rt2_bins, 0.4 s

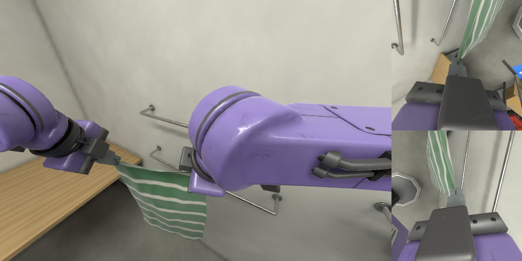R 354 -5 1337, 55 17 -82, 84 -15 53, 2. L 398 218 1335, 53 -9 -85, -83 14 -53, 2. Base. Head 0 30. Camera 140 -1 1573, 87 0 -50, 0 -100 0

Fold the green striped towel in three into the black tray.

0 128 128 128 128 128 128 254 128 128 128 128 128 128 255 175 134 177 128 128
